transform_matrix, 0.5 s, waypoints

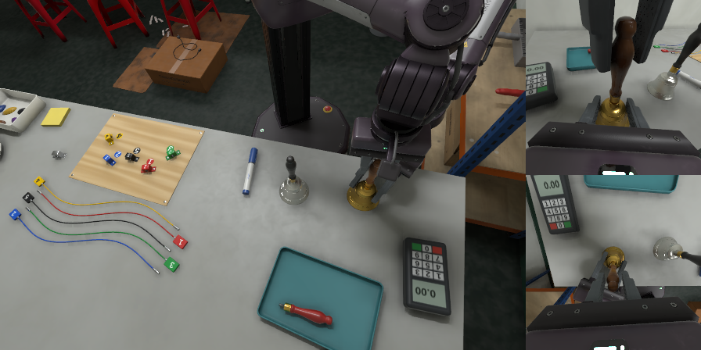R 631 -45 139, 0 0 -100, -49 -87 0, 31. L 633 -49 44, 44 -77 -45, -87 -50 0, 46. Camera 838 -256 618, -49 0 -87, 27 95 -15
right matrix: 0.870 -0.493 0.001 0.631 -0.493 -0.870 -0.001 -0.045 0.001 0.001 -1.000 0.139; gripper: 0.031
left matrix: 0.226 -0.867 0.444 0.633 -0.389 -0.498 -0.775 -0.049 0.893 0.003 -0.450 0.044; gripper: 0.046

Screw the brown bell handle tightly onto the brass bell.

right matrix: 1.000 -0.009 0.000 0.631 -0.009 -1.000 -0.002 -0.045 0.000 0.002 -1.000 0.138
left matrix: 0.228 -0.865 0.446 0.634 -0.392 -0.501 -0.771 -0.047 0.891 0.001 -0.454 0.042; gripper: 0.043
